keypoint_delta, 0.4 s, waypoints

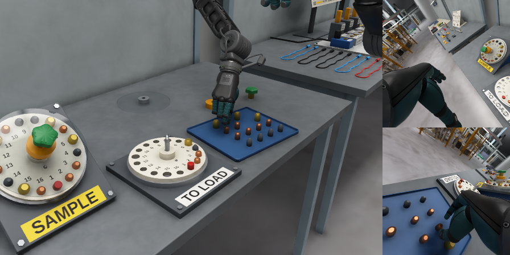R 110 460 920, 0 100 0, -36 0 -93, 16, tips 15 25 124, 15 68 125, 6 44 74, -10 40 66. L 156 71 589, 0 100 0, 68 0 73, 96, tips 15 12 123, 21 -106 124, 4 -106 125, -13 -107 122. Base. Camera 507, 1 47 88, 100 -1 0

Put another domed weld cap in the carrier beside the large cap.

R500522500498500495501500503t500500500i500500500m500500500r500500499 L500500500
